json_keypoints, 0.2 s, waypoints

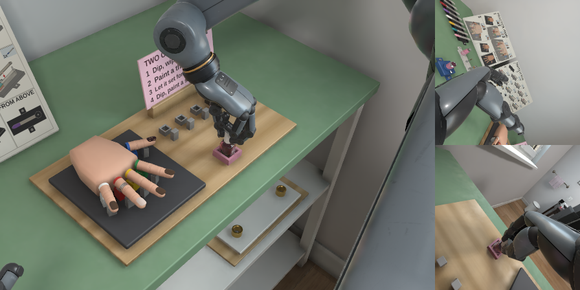R 414 -363 69, 1 1 -100, -98 -18 -2, 7, tips 14 34 123, 24 56 124, 6 59 125, -14 43 57. L 441 168 267, 48 -86 15, -86 -43 28, 96, tips 17 13 122, 29 -106 123, 6 -107 125, -18 -107 121. Base. Camera 133 280 702, 31 -65 -69, -87 -49 8
{"right": {"points": [412.5, -364.5, 188.7, 427.5, -361.1, 69.0, 400.9, -365.8, 68.6], "thumb": [14.3, 34.2, 123.2], "index": [24.3, 56.1, 124.3], "middle": [5.6, 59.3, 124.6], "ring": [-13.6, 43.0, 56.6]}, "left": {"points": [383.5, 271.8, 249.2, 391.6, 143.0, 282.9, 491.1, 193.1, 250.6], "thumb": [16.8, 12.6, 122.0], "index": [29.1, -106.0, 123.5], "middle": [5.6, -106.9, 124.6], "ring": [-18.0, -107.0, 121.0]}, "base": [0.0, 0.0, 0.000]}

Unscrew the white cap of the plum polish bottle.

{"right": {"points": [413.1, -363.5, 189.1, 424.3, -359.6, 69.3, 405.0, -364.9, 69.0], "thumb": [18.3, 52.8, 116.7], "index": [23.3, 47.7, 120.8], "middle": [5.6, 48.8, 120.1], "ring": [-13.4, 42.3, 56.2]}, "left": {"points": [383.5, 271.7, 249.3, 391.5, 143.0, 282.9, 491.1, 193.1, 250.7]}}
